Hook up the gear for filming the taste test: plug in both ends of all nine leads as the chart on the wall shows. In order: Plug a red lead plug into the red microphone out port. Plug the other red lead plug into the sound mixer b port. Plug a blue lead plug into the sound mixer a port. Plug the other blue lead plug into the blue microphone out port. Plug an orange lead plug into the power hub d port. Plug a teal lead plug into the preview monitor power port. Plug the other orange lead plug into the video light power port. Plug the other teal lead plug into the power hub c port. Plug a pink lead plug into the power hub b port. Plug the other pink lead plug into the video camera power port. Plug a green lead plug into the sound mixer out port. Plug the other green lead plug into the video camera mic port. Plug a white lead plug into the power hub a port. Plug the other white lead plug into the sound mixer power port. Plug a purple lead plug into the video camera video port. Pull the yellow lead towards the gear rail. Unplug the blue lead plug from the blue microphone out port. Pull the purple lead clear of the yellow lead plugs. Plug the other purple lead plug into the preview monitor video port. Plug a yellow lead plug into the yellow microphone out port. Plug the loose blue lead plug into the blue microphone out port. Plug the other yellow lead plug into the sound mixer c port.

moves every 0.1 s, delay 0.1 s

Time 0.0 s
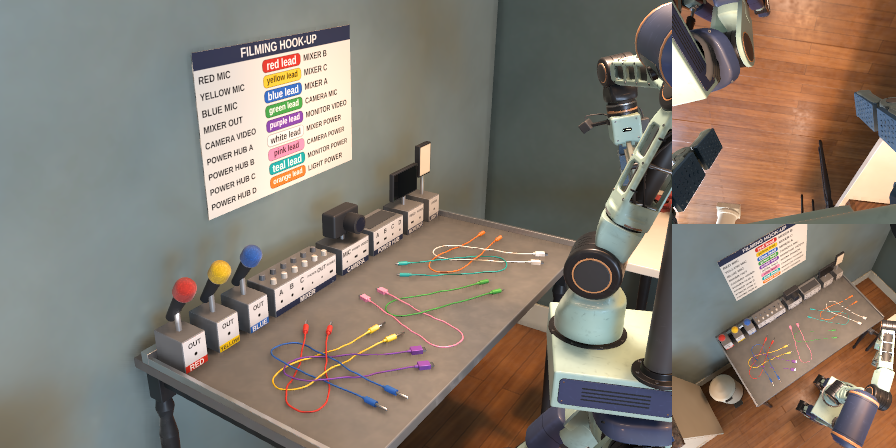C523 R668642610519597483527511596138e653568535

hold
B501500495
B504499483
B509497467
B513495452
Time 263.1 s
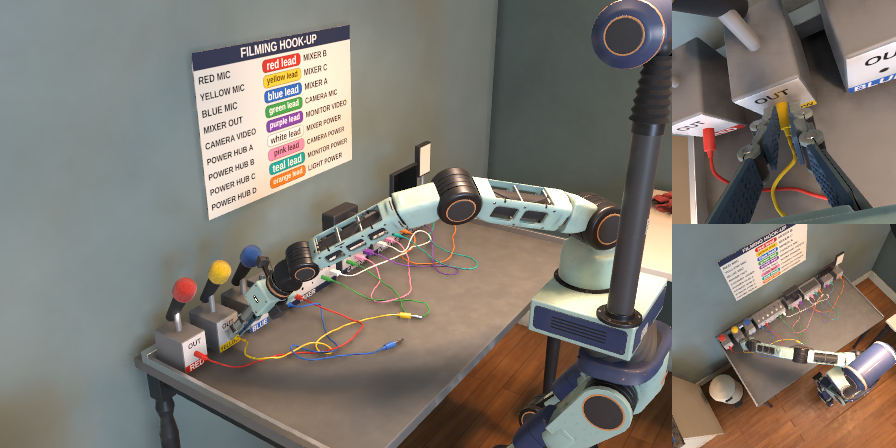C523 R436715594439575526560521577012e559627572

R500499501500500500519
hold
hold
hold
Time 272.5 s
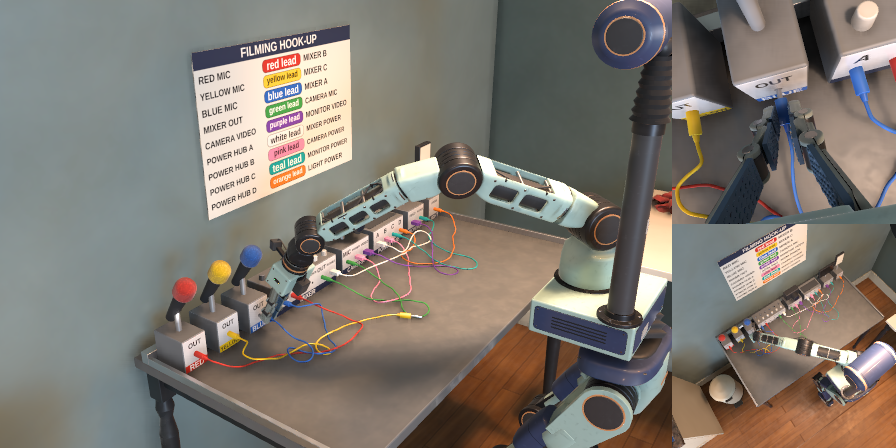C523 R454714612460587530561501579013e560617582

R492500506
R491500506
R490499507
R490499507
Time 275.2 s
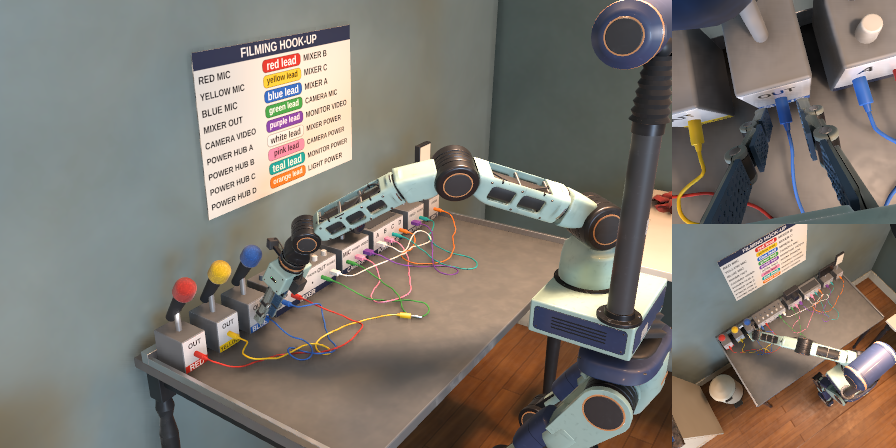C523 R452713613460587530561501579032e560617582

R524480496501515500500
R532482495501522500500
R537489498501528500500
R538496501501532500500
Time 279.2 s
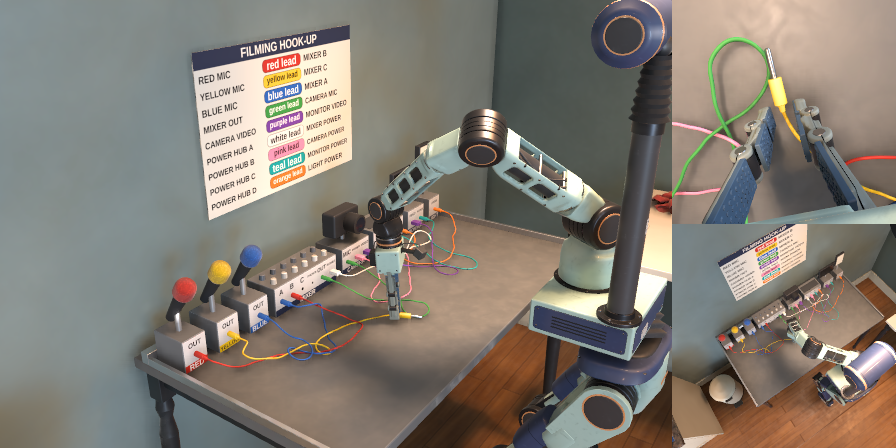C523 R535724627508600498479500402024e573597577

R513501497498500490500
R502500499496500480500
R494500501495500475500
R493501502495500476500
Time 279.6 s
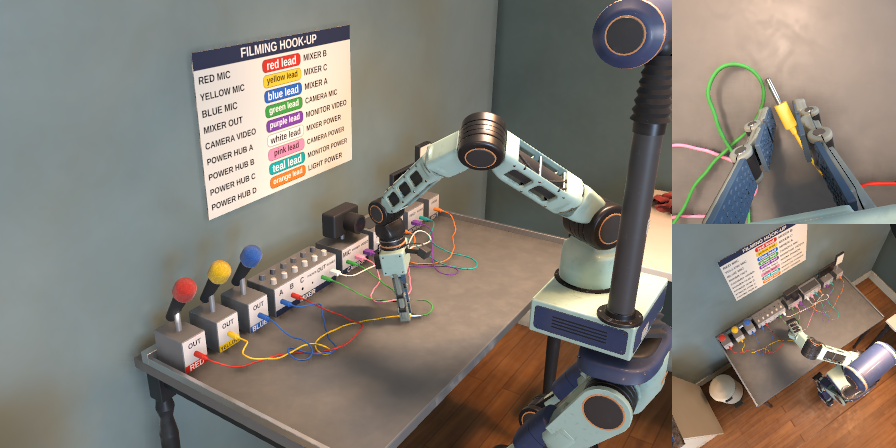C523 R539723626526596494479500402024e566607578

R494501502496501482500
R496501501498501489500
R498502501499500495500
hold
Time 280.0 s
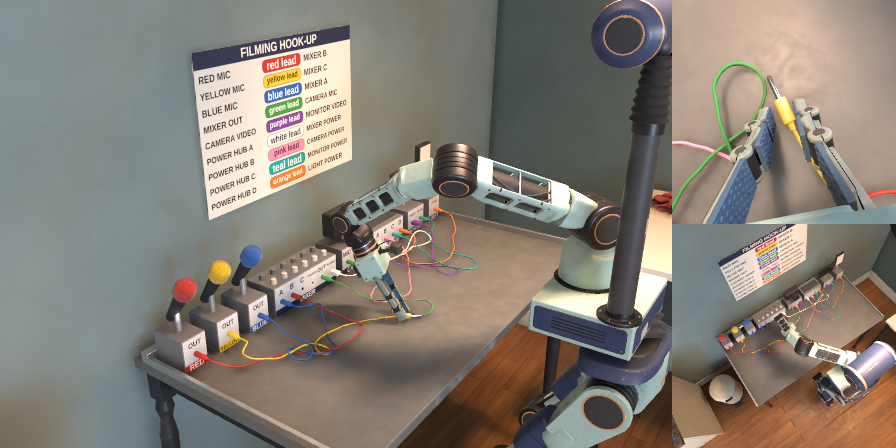C523 R537723627549587489479500402024e559619584

hold
R499501500500500500490
R499501500500500500490
R499501500500500500490
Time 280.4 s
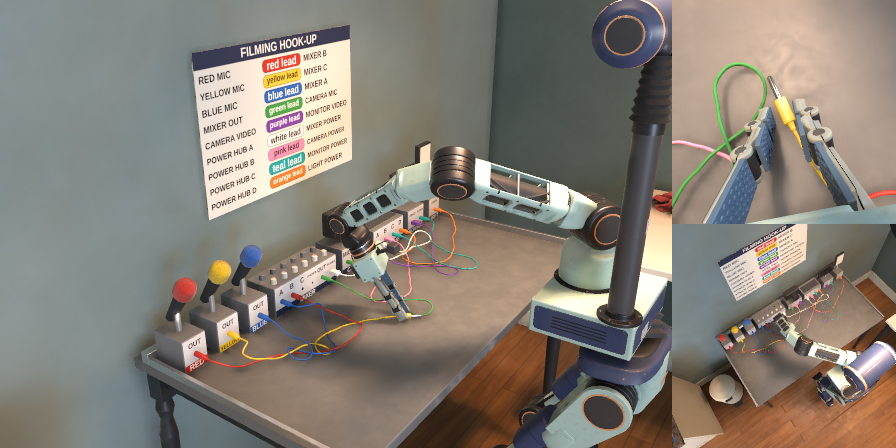C523 R537723627549586489479500402017e559619584

R499501499500500500483
hold
R499499500
R499493500500499500500
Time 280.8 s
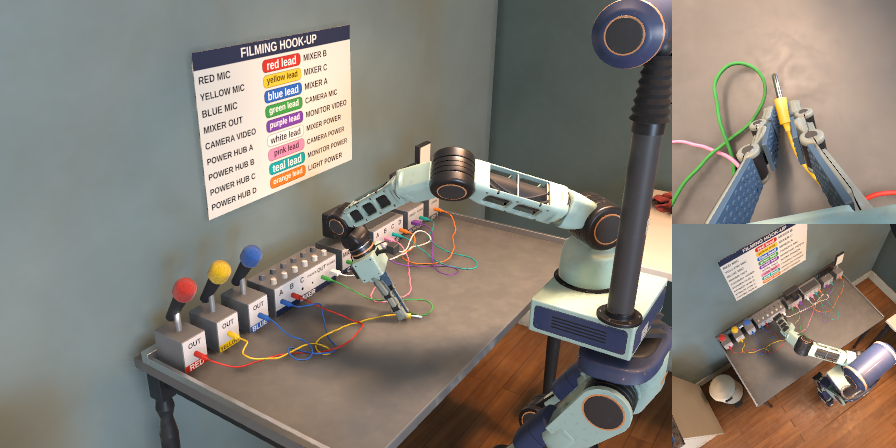C523 R536723627549586489479500402013e559619584

R498484500500497500500
R493474500500489500500
R487468502500480500500e507489488
R482471502500472500500
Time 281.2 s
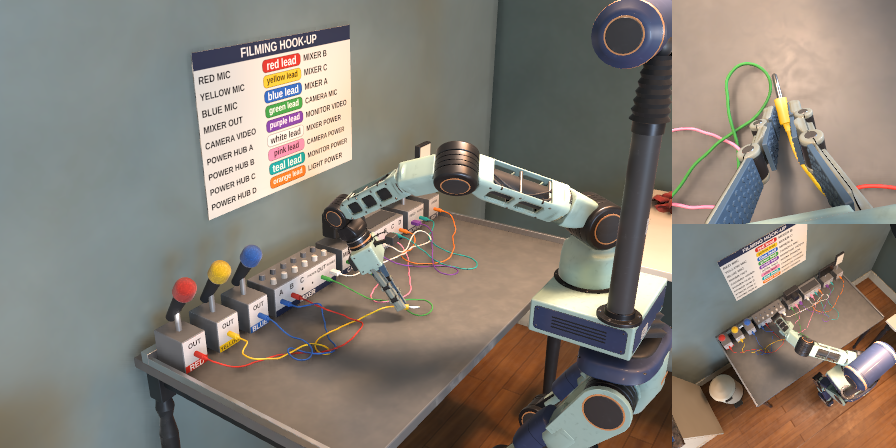C523 R533713627550587497495500400013e561615581

R479477502500467500500
R477484503501464500500
R477489504501463500500
R477493504500462500500
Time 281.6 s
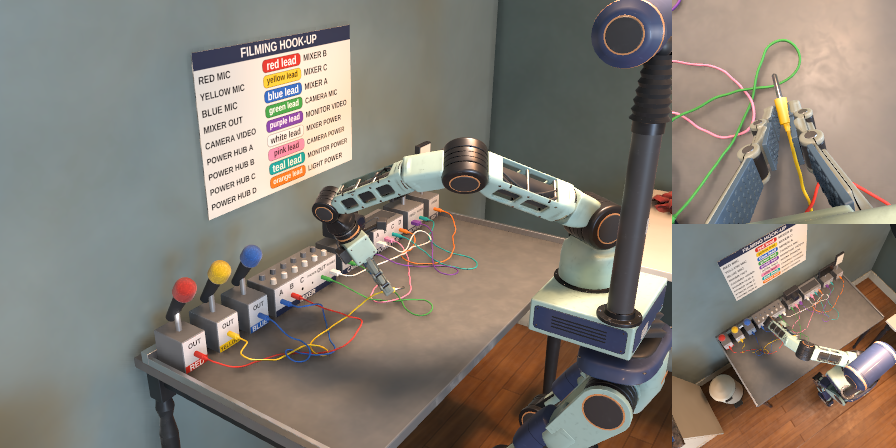C523 R524706629544587523546500411013e564612574

R477496504500462500500
R477498504500462500500
R477498504500462500500
R478499505500462501500
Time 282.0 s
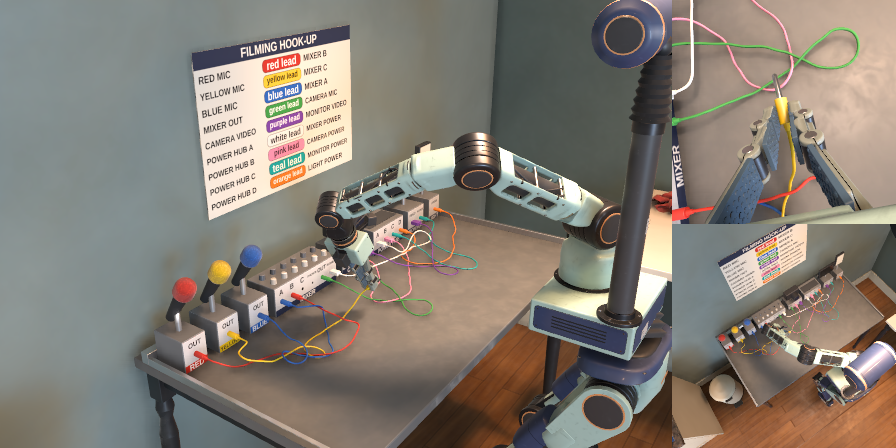C523 R514704631525586543587499450013e569607569

R478500506500462501500
R478501506500462501500
R478502506500462501500
R479503506500462500500
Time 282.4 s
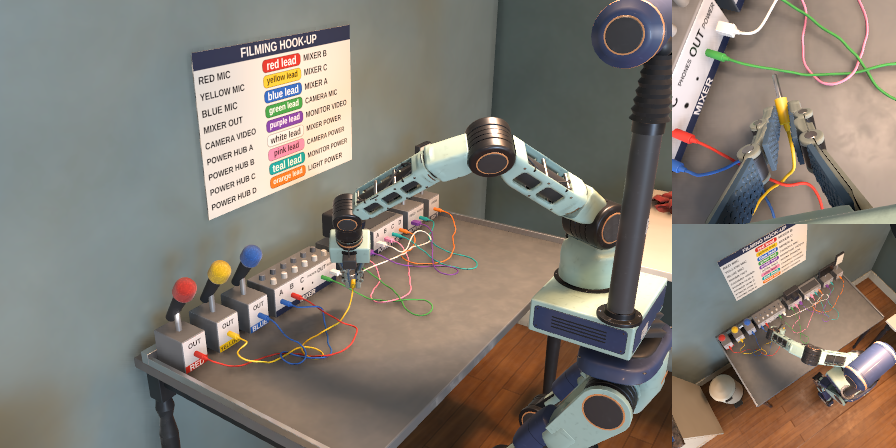C523 R504705633497586550600500506013e575598569

R479506507500462500500
R478510508500463500500
R478513509499464500500
R477516511499467500500
